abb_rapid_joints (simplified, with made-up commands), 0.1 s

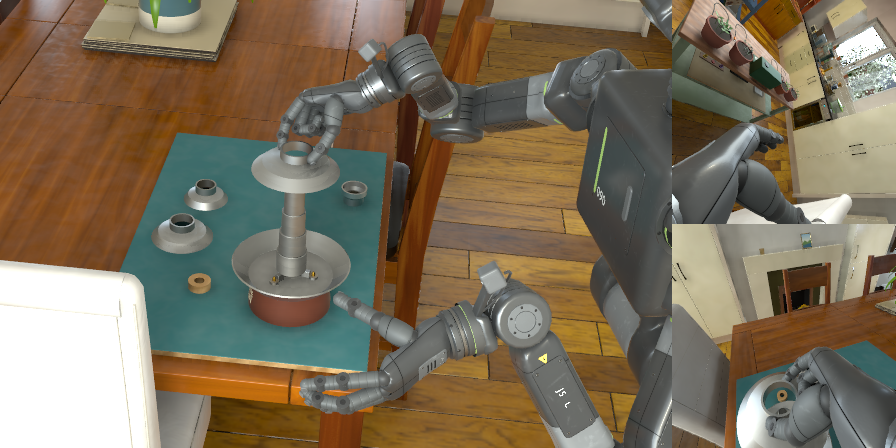R joints 43 45 -23 129 31 -96 100, 499 -238 1082, 48 46 -75, 69 -72 0, 29, tips 15 16 124, 15 76 125, 7 45 62, -10 43 56, -22 42 51. L joints 21 26 -1 132 6 -77 132, 521 289 1131, 90 -43 -1, -39 -83 41, 96, tips 15 12 123, 21 -106 124, 4 -106 125, -13 -107 122, -28 -104 102. Torso joints 313. Base. Camera 692 1267 1958, -14 -82 -55, -99 13 6
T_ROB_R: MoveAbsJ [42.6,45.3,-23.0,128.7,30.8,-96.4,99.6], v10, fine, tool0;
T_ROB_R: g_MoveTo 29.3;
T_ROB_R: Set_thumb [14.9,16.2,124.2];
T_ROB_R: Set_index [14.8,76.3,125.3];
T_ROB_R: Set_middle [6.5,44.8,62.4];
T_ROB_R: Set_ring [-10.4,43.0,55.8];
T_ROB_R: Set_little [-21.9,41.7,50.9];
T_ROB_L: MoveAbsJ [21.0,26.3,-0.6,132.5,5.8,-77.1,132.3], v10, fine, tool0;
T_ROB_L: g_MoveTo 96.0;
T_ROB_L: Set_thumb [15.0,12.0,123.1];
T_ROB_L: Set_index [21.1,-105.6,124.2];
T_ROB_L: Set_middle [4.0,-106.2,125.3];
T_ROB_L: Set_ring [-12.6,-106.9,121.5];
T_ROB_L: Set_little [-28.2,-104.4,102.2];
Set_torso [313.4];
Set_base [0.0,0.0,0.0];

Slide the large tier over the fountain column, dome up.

T_ROB_R: MoveAbsJ [39.4,45.5,-23.4,128.8,28.7,-93.8,100.1], v150, fine, tool0;
T_ROB_R: g_MoveTo 14.3;
T_ROB_R: Set_thumb [16.1,37.5,120.2];
T_ROB_R: Set_index [17.4,56.4,121.1];
T_ROB_R: Set_middle [6.5,44.8,62.3];
T_ROB_R: Set_ring [-10.2,42.5,55.9];
T_ROB_R: Set_little [-21.3,41.0,51.2];
Set_base [-0.1,-0.1,0.0];
